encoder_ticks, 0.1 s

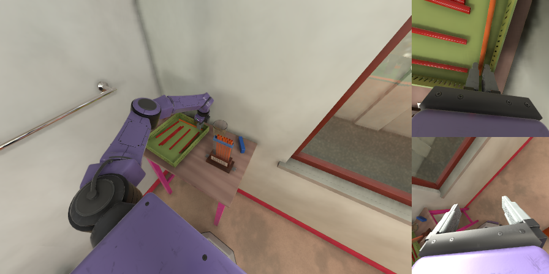R joints 137 136 88 141 43 124 -7, 299 -480 293, 58 -6 -81, -46 -84 -27, 94. L joints 91 44 63 57 69 85 83, 611 439 33, -1 20 -98, 100 6 1, 13. Torso joints 772. Base. Head 35 49. Camera 114 44 657, 54 38 -75, 57 -82 0
3601,3596,3054,3656,2536,3464,1974,94,3087,2546,2765,2701,2835,3015,2993,13,772,0,0,2048,2446,2605

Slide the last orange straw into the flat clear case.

3601,3596,3054,3656,2535,3464,1974,94,3080,2558,2768,2726,2820,2983,3031,13,772,0,0,2048,2446,2605
